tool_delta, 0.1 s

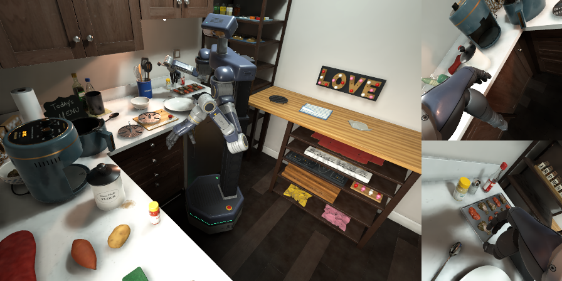R -290 673 1891, 0 100 2, 31 -2 95, 26, tips 15 26 124, 24 68 126, 6 67 125, -10 40 66, -21 39 60. L -110 607 861, 0 100 0, 97 0 25, 96, tips 15 12 123, 21 -106 124, 4 -106 125, -13 -107 122, -28 -104 102. Base. Camera 818, 3 56 83, 100 -5 0

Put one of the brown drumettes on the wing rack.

R482547503500498526501t500499500i500500500r500500500l500500500 L500500500500500500500 B500500500
